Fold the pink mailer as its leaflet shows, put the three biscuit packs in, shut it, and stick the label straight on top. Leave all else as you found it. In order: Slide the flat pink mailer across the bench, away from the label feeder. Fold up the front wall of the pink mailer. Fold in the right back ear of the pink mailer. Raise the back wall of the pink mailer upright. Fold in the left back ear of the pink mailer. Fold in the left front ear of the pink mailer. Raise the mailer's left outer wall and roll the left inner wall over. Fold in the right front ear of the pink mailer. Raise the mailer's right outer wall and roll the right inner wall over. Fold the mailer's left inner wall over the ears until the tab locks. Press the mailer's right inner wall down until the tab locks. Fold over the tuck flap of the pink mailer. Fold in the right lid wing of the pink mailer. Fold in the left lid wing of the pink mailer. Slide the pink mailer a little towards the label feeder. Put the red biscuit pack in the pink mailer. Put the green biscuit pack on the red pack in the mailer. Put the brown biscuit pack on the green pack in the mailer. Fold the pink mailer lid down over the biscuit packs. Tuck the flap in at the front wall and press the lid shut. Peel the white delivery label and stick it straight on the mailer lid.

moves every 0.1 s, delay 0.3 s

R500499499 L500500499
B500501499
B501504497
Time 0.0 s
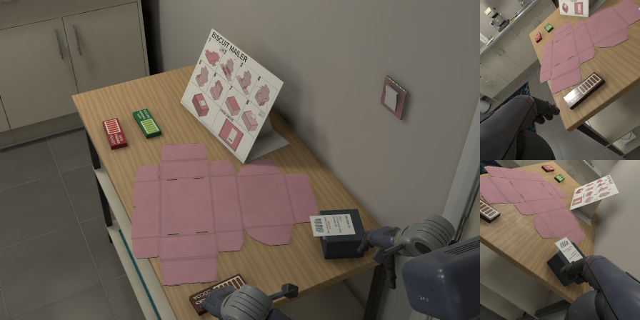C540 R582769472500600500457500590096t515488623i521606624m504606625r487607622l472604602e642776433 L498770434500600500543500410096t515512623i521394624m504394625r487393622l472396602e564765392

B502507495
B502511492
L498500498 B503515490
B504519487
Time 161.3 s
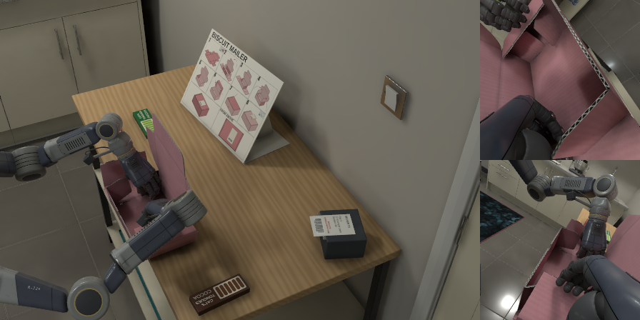C540 R444791518478598501453489587056t515511624i521583625m503582627r487583622l472585609e417772451 L427812580509597524437487576010t513470626i520458614m504431623r488427622l472426609e340792590

hold
Rt500497500i500503500m500505500r500503500l500503500 L499506500
R499501500498501499500m500506500 L499509500
R499503500492504495500i500502500m500506500 L499511500
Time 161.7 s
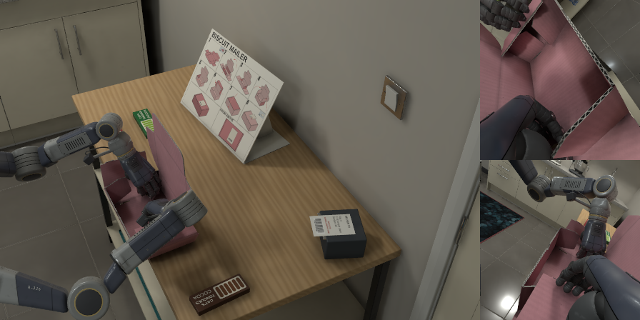C540 R444791518478598501452488587055t515511624i521583625m504581625r487583622l472585609e417772451 L427812580509597524437487576010t513470626i520458614m504431623r488427622l472426609e340792590

R498505499489506492500 L499514501
R496505499489511492500m500502500 L499514501
R494504498490515492500m500499500 Lt503497500i500505497
R494505497493519493500m500497501
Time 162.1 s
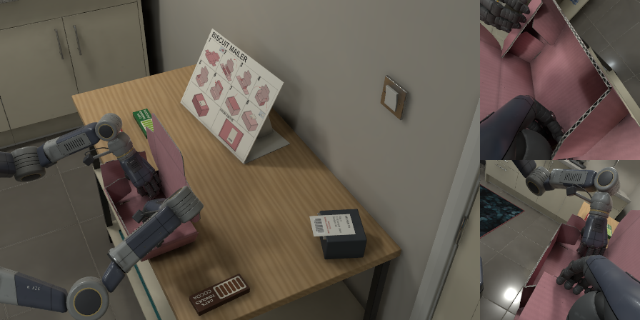C540 R444791518483598495455497589063t515509624i521585625m504588625r487586622l472588609e417771451 L427812580510597524437487576011t512471626i520458614m504431623r488427622l472426609e340792590

R493505496495521495500m500495502
R493505495496522496500m499494502
R493506495496522497500m499492502e495509482
R493506495496522497500m499491501
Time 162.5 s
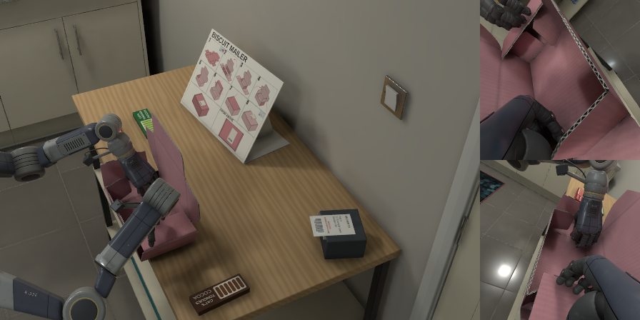C540 R441790517492599489478509597065t515508624i521585625m505591624r487586622l472588609e416774446 L427812580510596525436487576011t512471626i520458614m504431623r488427622l472426609e340792590

R493506496496523498500m499491501
R493507498497523499500m500492501
R494506499497522499500
R495506499497522500500i499498500m500501500
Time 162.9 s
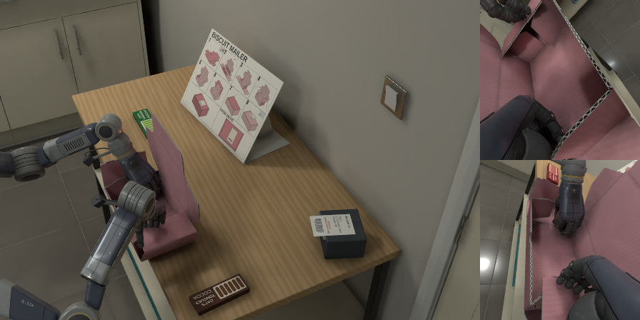C540 R438790516494599489511511599063t515508624i521586625m504586625r487586622l472588609e414778439 L427812579510596525436487576011t512471626i520458614m504431623r488427622l472426609e340792590

R495506499497523500500i498498500m500504499
R495506499497523499500
R495506499498523499500i498498501m500503500
R496506500498523500500i498498501e501499503
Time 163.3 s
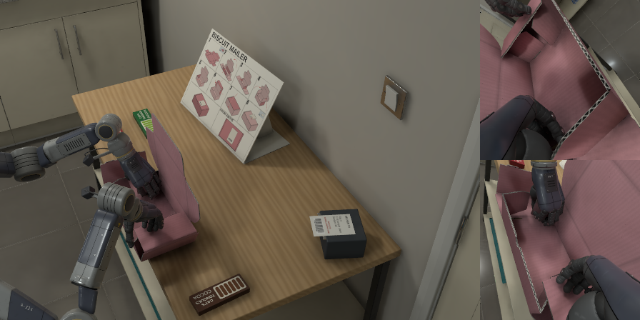C540 R435790516492599491543511590060t515508624i522586625m504582626r487586622l472588609e413781436 L427812579510596525436487576011t512471626i520458614m504431623r488427622l472426609e340792590

R496506500498523500500i498498501e502497505
R497506501499523500500i497498500e502499507
R498507501500522499500
R498508501502519495500
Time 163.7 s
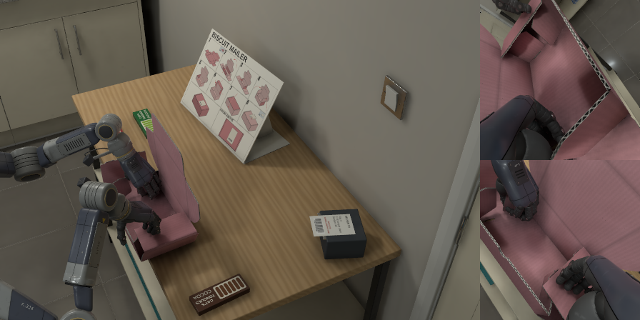C540 R432790517492599495571510570062t515508624i522585626m504585625r487586622l472588609e413781437 L427812579510596525436487576011t512471626i520458614m504431623r488427622l472426609e340792590

R497509501504515491500i498501500
R497511499506509487500
R498512498507504484500i499503500
R499511498505501486500i500504500
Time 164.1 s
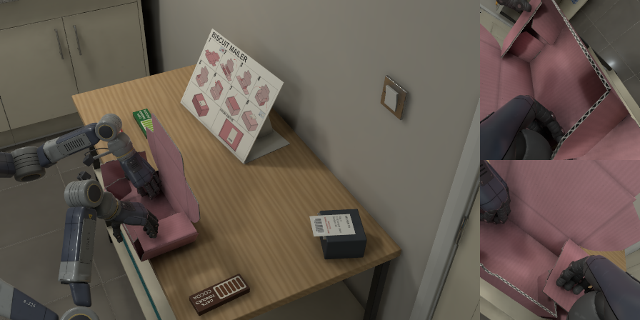C540 R431791518498600502588501547060t515508624i520582625m504585625r487586622l472588609e413782439 L427812579509596525436487576011t512471626i520458614m504431623r488427622l472426609e340793590

R499510499503500491500
R500507500501501496500
R501505501500501500500i501501500m500499500
R501504501
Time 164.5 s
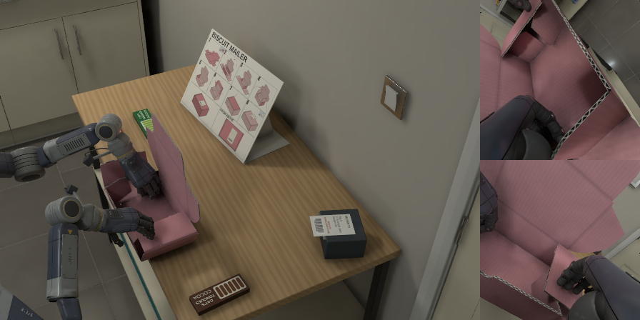C540 R431793517520597512588477541062t515508624i519585625m504586625r487586622l472588609e408789434 L427812579509596525436487576011t512471626i520458614m504432623r488427622l472426609e340793590

Ri501501501
R501504501i501500501m500499501
R504504503
R508504505i501499500e502496502
R510504507e503495501
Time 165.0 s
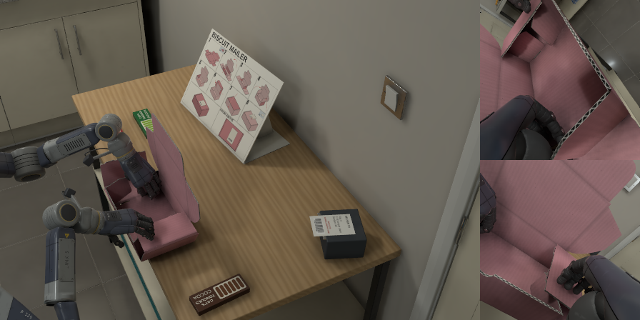C540 R431794517523596513588474540063t515508624i520587626m504586625r487586622l472588609e407791433 L427812579509596525436487576011t512471626i520458614m504432623r488427622l472426609e340793590

R511505507m500504501
R511505506m500504502
R510506506m500505502
R507508504i500500499
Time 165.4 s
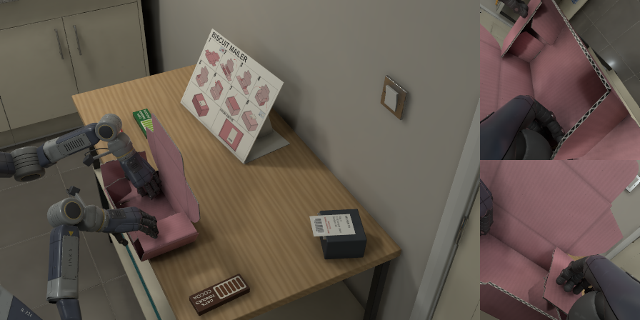C540 R434794519523596513588474540060t515508624i521586626m504582624r487586622l472588609e408790434 L427812579509596525436487576011t512471626i520458614m504432623r488427622l472426609e340792590

R504510503m500505502
R503512502m500506502
R503514502
R502514502t500502501m500506503
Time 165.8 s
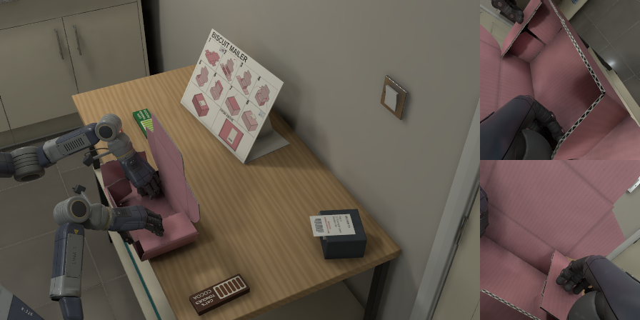C540 R437794521524596513587473540062t515507624i521585625m504583624r487586622l472588609e408789434 L427812579510596525436487576011t512471626i520458614m504432623r488427622l472426609e340792590

Ri500500501
Rt500503500m500505503
Rt500501500i500498501m500503502r500498500l500497500
Rt501506500i500497500m500500501r500494500l500494500
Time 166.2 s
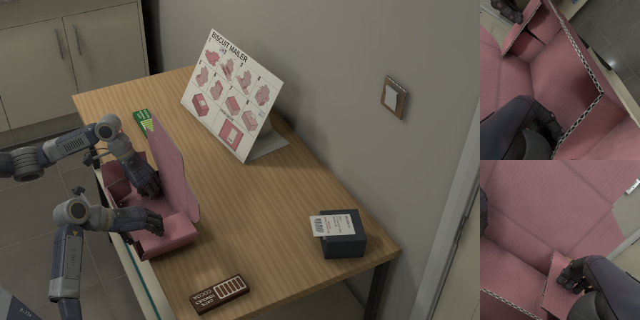C540 R437794521525596514587471540064t515507625i521586625m504586624r487586622l472588609e407790434 L427812579510596525436487576011t512471626i520458614m504431623r488427622l472426609e340792589

Rt502512499
Rt502513499i500497500
hold
hold
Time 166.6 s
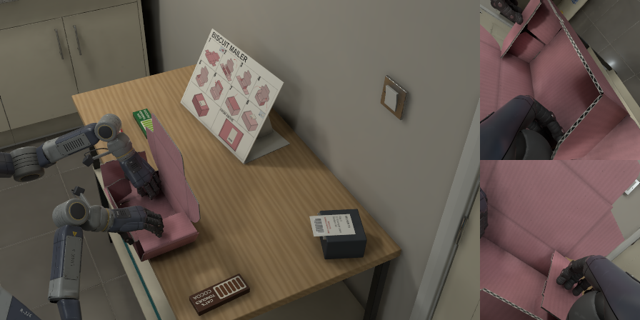C540 R437794521526596514587471540063t515508625i521586625m504587625r487582622l472583610e407790434 L427812579510596525436487576011t512471626i520458614m504431623r488427622l472426609e340792589

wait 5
Lt502498500i500503499m500499501
Lt499500500i500501500m500501500
Lt500502500i500498500m500498500r500498500l500498500
Lt501503500i500497500m500496500r500497500l500497500
Lt501505500i500496501m500494501r500495500l500495500
